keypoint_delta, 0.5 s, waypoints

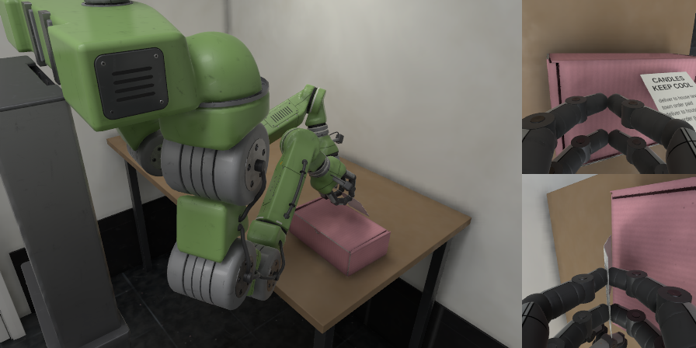R 224 580 936, 54 74 39, -60 67 -44, 0, tips 18 -6 145, 18 4 146, -18 5 146, -18 -6 147. L 199 614 1035, 22 93 -31, 55 -38 -75, 0, tips 18 5 147, 18 -9 147, -18 -7 147, -18 7 147. Base. Camera 1541, 0 49 87, 100 0 0

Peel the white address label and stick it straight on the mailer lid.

R502501502503498502498504498t500515492i500476485m500475486r500526485 L501501500t500495498i500507497m500509497r500493497 B500500500
